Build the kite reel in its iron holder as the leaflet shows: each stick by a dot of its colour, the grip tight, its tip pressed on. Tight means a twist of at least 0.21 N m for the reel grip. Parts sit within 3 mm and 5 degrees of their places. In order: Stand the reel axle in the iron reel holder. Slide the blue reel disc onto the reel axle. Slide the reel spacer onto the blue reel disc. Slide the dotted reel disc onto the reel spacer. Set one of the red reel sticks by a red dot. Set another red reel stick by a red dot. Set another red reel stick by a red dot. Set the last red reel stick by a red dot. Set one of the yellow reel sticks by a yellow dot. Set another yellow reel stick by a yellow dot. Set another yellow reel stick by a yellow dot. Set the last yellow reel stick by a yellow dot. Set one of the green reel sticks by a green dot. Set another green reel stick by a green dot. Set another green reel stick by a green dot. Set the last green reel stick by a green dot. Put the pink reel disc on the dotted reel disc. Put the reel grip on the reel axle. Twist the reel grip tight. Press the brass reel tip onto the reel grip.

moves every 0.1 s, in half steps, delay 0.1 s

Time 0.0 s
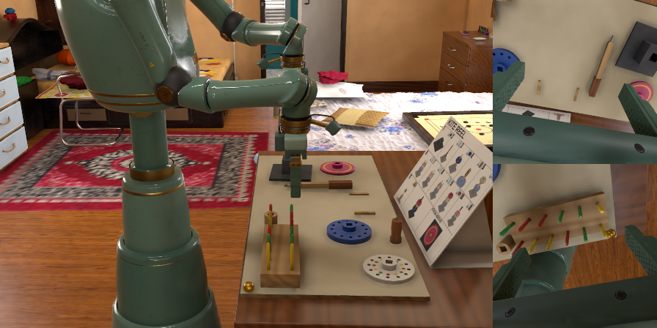C521 R521625541500600501493501400110e453571565 L527610641499600500507500600110e486555700

hold
R500500498
R500500492496494500500
R498502482490486500500
R498504472482478500500
R498502460474468500500e492502498 L498498500
R499500450468458502500e490504498
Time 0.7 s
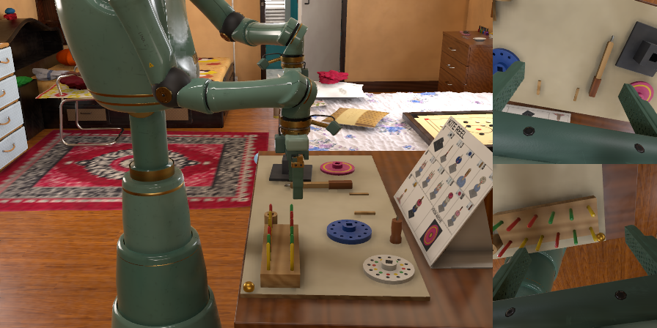C521 R521625537501600493502493400110e452572563 L527610641499600500507500600110e486555700

R503498440462448506500e488504492
R507492432454438511500e486506488
R513482428448428515500e482506488
R519472428442420519500e478506488
R527462432434412527500e474506486
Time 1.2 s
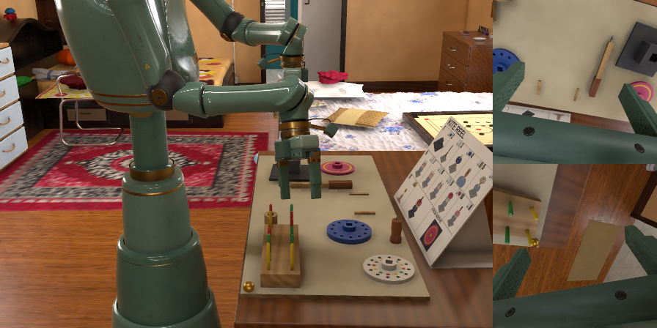C521 R523624520507591458552461424110e449573561 L526610641499600500507500600110e486555700

R537450442424406535500e474506484
R548444457418402543500e472506482
R558438479411398551500e470506480
R564436507401394559500e466506478
R568438539391394565500e466504476
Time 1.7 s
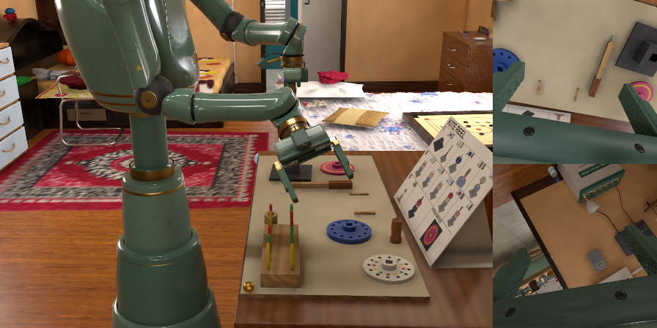C521 R534611507537553424593472525110e442574557 L527610641499600500507500600110e486555700

R573446575381394565500e466504472
R569460611371394564500e468502468
R562472643363392558500e472498462
R550484669355390548500e481494450
R532496686350388532500
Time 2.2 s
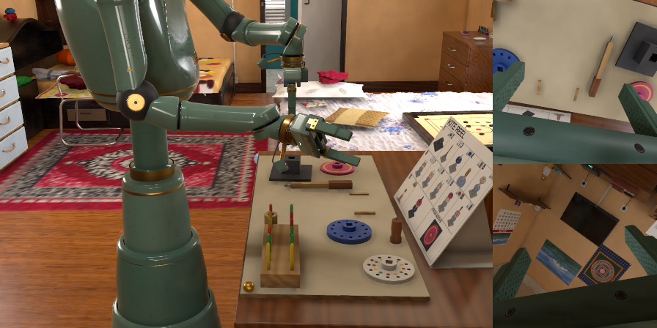C521 R553598530587512453520580557110e434575549 L526610641499600500507500600110e486555700

R512508686348384518500
R494516664350382506500
R477526620360384500500e565444375
R469532562378392503500e581422369
R470522510406412515500e587410385
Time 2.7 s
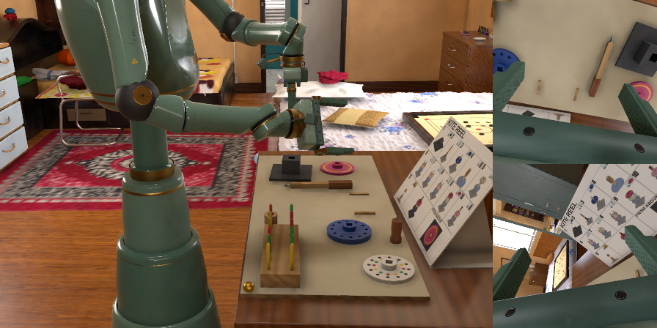C521 R555601574590521539513572432110e441569528 L526610641499600500507500600110e486555700

R480502480434436527500e585406409
R492480470456458535500e579408435
R498458470472474538500e573412455
R498444466480488542500e566414465
R496440460480498542500e556416471
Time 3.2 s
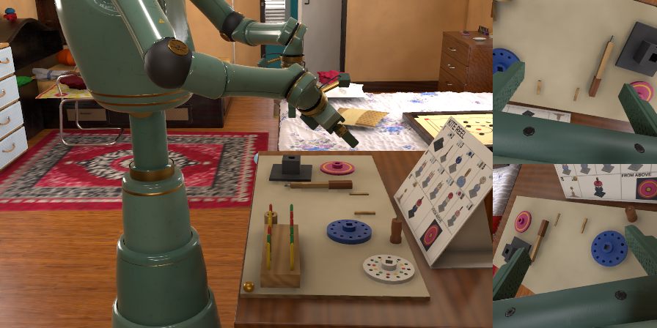C521 R551600571551566555545534418110e461546507 L527610641499600500507500600110e486555700

R491436450480502538500e546416473
R485434442478506536500e538418478
R481432438476510534500e528422480
R479432434476512530500e520424482
R477434432476514528500e514428484
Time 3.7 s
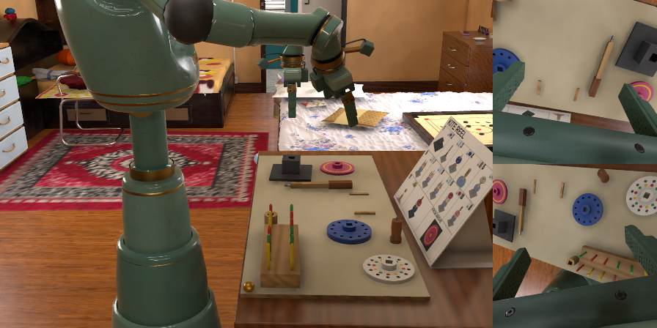C521 R548584557526588539531530410110e471524500 L526610641499600500507500600110e486555700

R477434432476516526500e508434486
R475438436478516522500e504440488
R475440438480514518500e498446488
R475442444482514516500e494450488
R475448450484514514500e494454490
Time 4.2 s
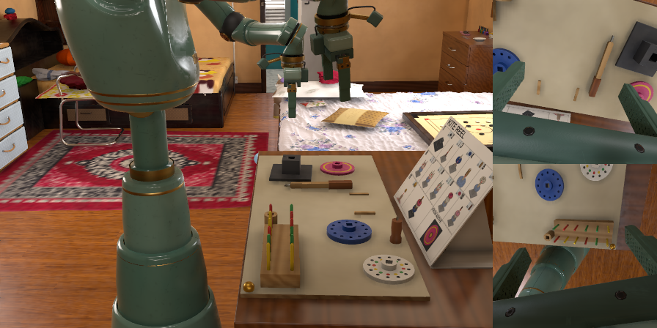C521 R542568539510598517514515402110e472507496 L527610641499600500507500600110e486555700

R477454456484514512500
R482460462486512510500
R484466470490510508500
R486472478492508504500
R490480484494504504500
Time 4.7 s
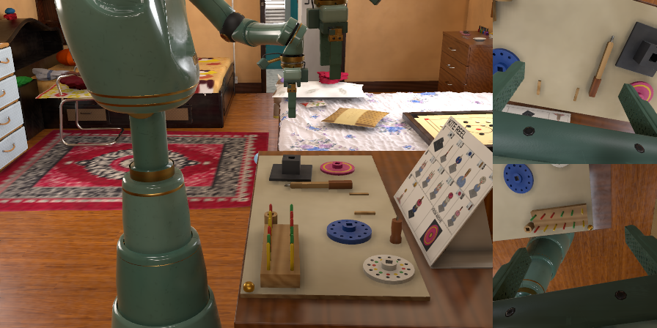C521 R536557527502600503502503400110e470499493 L527610641499600500507500600110e486555700

R494488490496502502500
R498494496498502502500
hold
hold
L500476500
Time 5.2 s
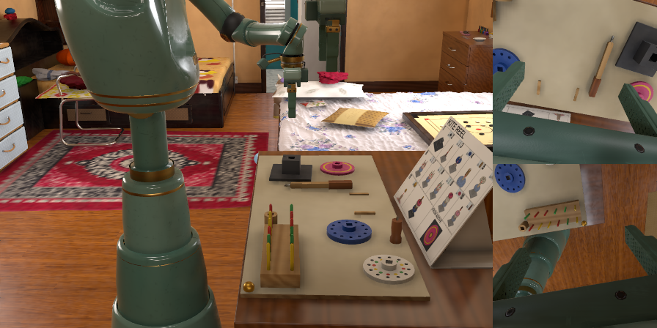C521 R535554525500600500499500400110e470497493 L526610641499600500507500600110e486555700

L498450500
L498424500
L498408500
L500400500
L498406500
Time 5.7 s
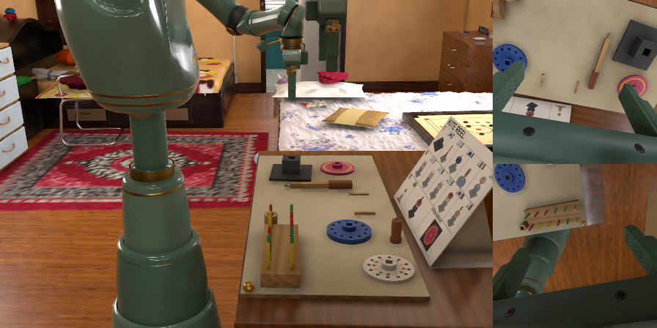C521 R535554525500600500499500400110e470497493 L526595641500600500507500600110e491549703

L498426500
L498450500e518468504
L498474500
L498490500
R498500500
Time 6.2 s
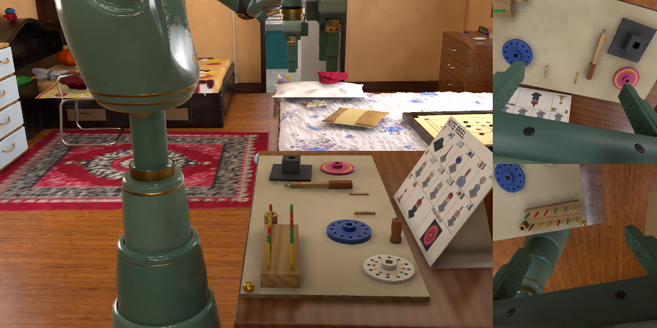C521 R535554525500600500499500400110e470496493 L526578641500600500507500600110e498538705

hold
L500500500
R498502500 L500504500e504496504
R498510500 L500510500e508492508
R500518500e500520500 L500516500e512492512
R500524500e500528500 L500524500e512500510
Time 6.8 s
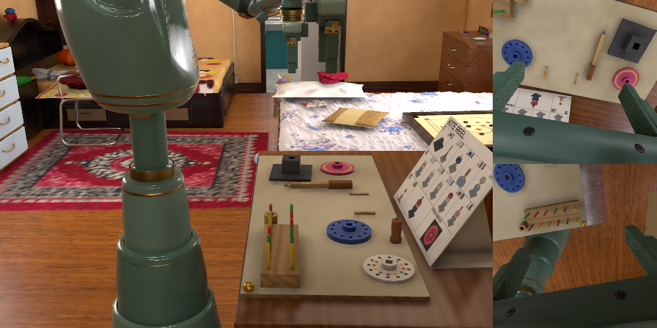C521 R535555525500600500499500400110e470497493 L526579641499600500507500600110e499538706

R500530502e500534498 L500530500e510508510
R498536500e498540498 L498536500e508516508
R498544500e500546498 L498544500e506522508
R500548500e500546498 L498548500e506526506
R500546502e500546500 L500546500e506528506
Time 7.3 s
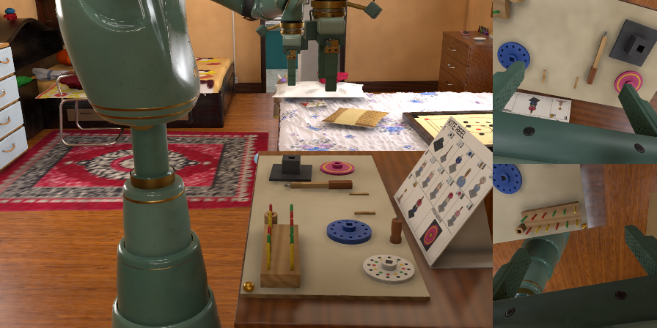C521 R535564525500600500499500400110e470507493 L526589641499600500507500600110e502540708

R500544500e500546498 L500544500e506530504
R498542500e500544498 L500540502e506530504
R498540500e500542498 L498538500e506532504
R500542500e500544498 L498542500e506534502
R500544500e500546498 L500544500e506534502
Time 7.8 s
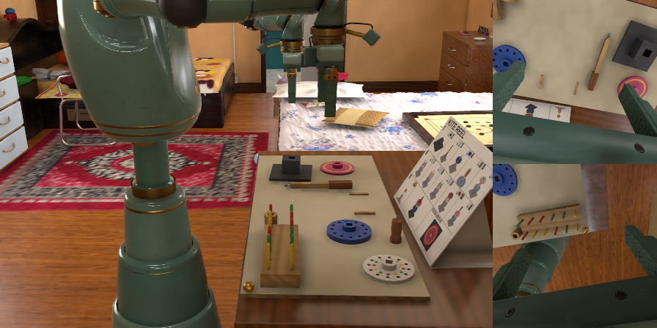C521 R535577525500600500499500400110e470520493 L526601641499600500507500600110e503549709

R500544500e500546498 L500544500e506534502
R500540500e500544498 L498542500e506534502
R498540500e500544498 L500540500e506534502
R498540502e500544498 L500540502e506534502
R500542502e502544498 L498544502e506536502
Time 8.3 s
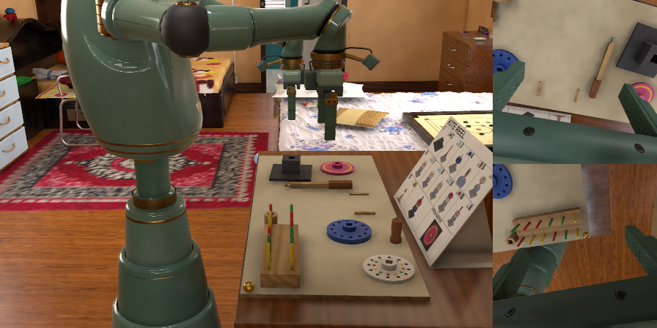C521 R535588525500600500499500400110e470532492 L526613641499600500507500600110e505558709

R500540500e502542498 L500540500e506534502
R500540500e500542498 L500538500e506532502
R500538500e502540498 L498538500e506532502
R498538500e502540498 L498540500e508534502
R498542500e502544496 L500542500e508536502
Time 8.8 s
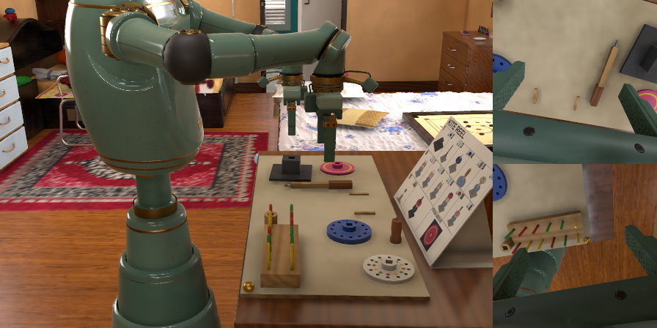C521 R535600525500600500499500400110e471543492 L526624641499600500507500600110e506567710

R500542500e502546496 L500540500e508536502
R500542500e502546496 L500542500e508536502
R498542500e502544496 L498542500e508536502
R498540500e502542496 L498540500e508536502
R500540500e502542496 L498540500e508536502
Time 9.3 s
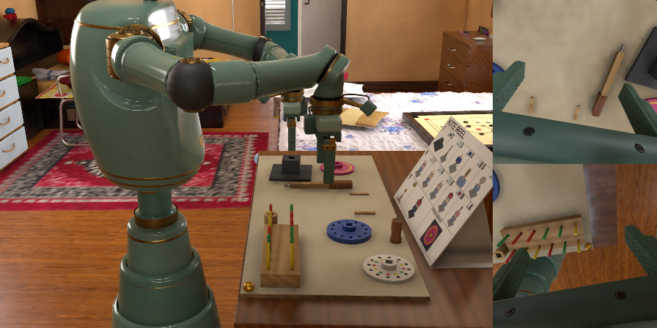C521 R535611525500600500499500400110e471556491 L527636641499600500507500600110e509577711

R500540500e504544496 L500540500e508534502
R500538500e502542496 L500538500e510532502
R498540500e502542496 L500540500e510534502
R498540502e502542496 L500540500e510536502
R498540502e504544496 L500540500e510536502
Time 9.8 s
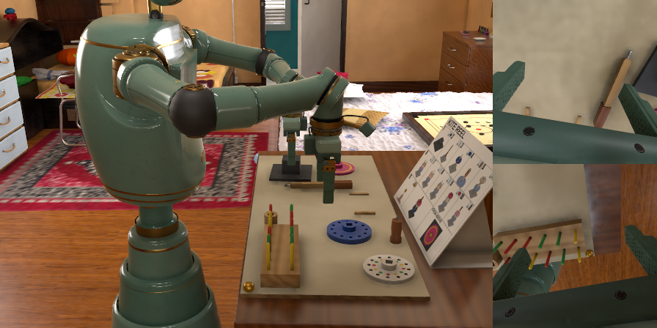C521 R535622525500600500499500400110e472567490 L526647641499600500507500600110e511587711

R500538500e504542496 L498538502e510534502
R500540500e504542496 L498538502e512532502
R500542500e504544496 L498542500e512534502
R498540500e502544494 L500540498e514532500
R498534500e502542494 L500536500e514528502
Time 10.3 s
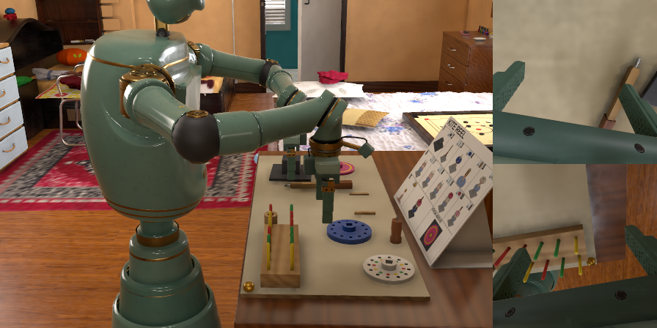C521 R535634525500600500499500400110e472579488 L526658641499600500507500600110e514596712

R498528500e504540494 L498530500e514526502
R498522500e504534496 L498522500e514520502
R500516502e502522496 L500514500e510508500
R500508500e500510498 L500508500e506498500
R498500500 L498502500e502494500
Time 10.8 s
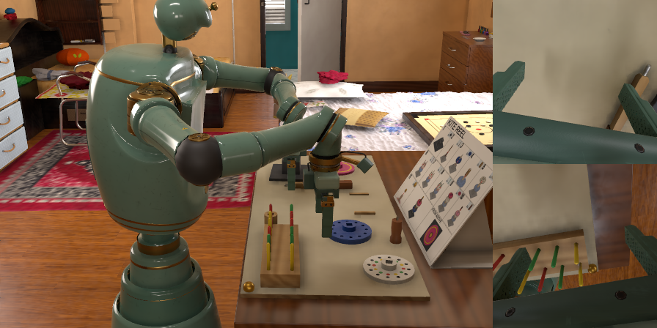C521 R535641525500600500499500400110e473588487 L527665641499600500507500600110e518602712

hold
hold
hold
hold
L498478500
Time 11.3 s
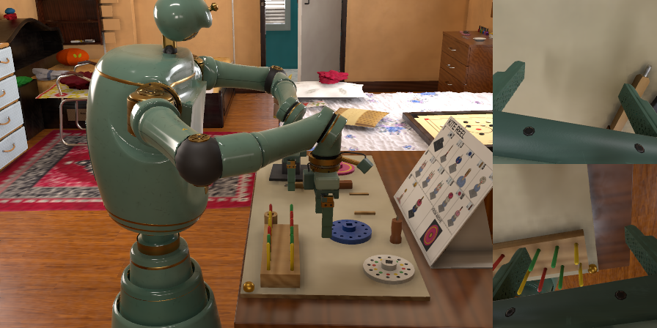C521 R535641525500600500499500400110e473588487 L526665641499600500507500600110e518601712

L498452500
L500430500
L498420502
L498432502
L500452500
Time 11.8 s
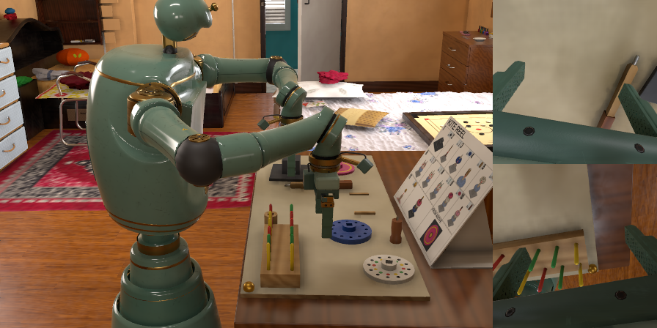C521 R535641525500600500499500400110e473588487 L526652641499600500507500600110e519591712

L500476500
L498492500
hold
hold
hold
L500500500500502500500
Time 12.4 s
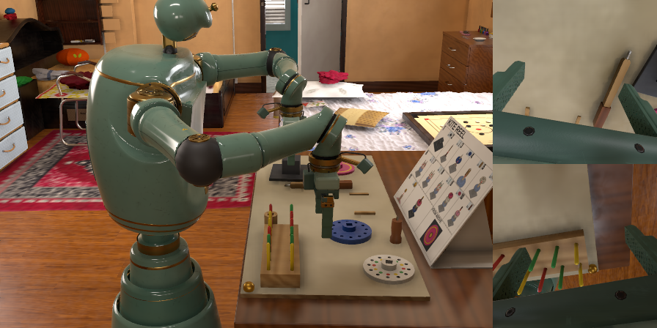C521 R535641525500600500499500400110e473588487 L526645641499600500506500600110e519586713

L502500502500508498500
L504502504498514496500
L508502504498520496500
L510504506498528494500
L512504508500534492500e494506512
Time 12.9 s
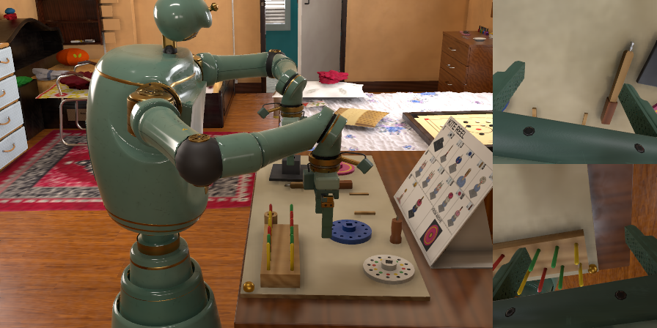C521 R535641525500600500499500400110e473588487 L528646641502600499519501598110e519588714

L514504510500542490500e494502512
L518504510500548488500e492506516
L520504512502552486500e490510518
L522504514504558484500e488510520
L522504516506562482500e486510520
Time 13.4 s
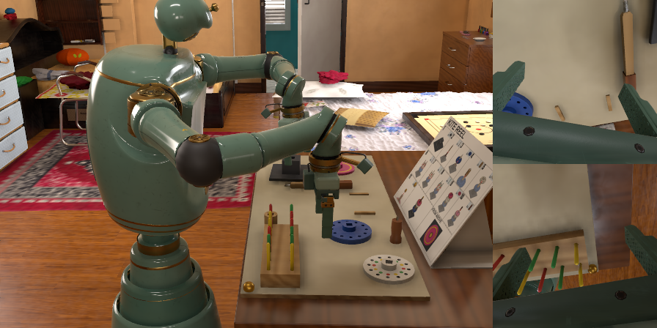C521 R535641525500600500499500400110e473589487 L533647644511599496559496581110e517590717

L524502516508566482500e486510522
L524502518510568480500e484510522
L524502520514570478500e482514526
L524500522518574476500e482510524
L526498522520574476500
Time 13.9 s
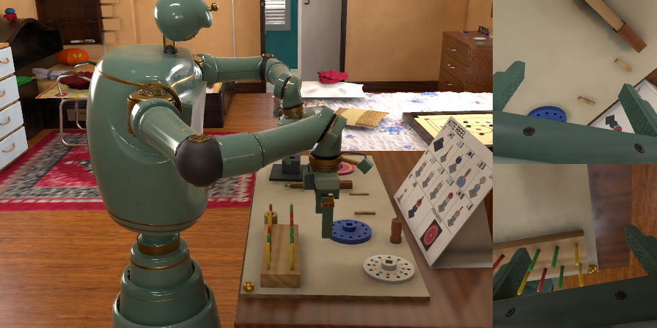C521 R535641525500600500499500400110e473588487 L539648649526596493593477528110e513593723

L526496522524574476500
L524496524528572476500
L522494524530570476500
L520494524532570476500
L520492524534566476500
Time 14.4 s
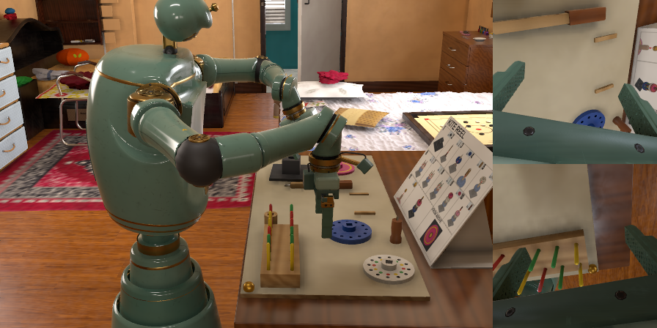C521 R535641525500600500499500400110e473589487 L546647655542590492580459457110e508595729

L520490524536562476500
L518490524536560478500
L514492522536556480500e478510520
L512492520536550480500e482510514
L512490518534544482500e484506514
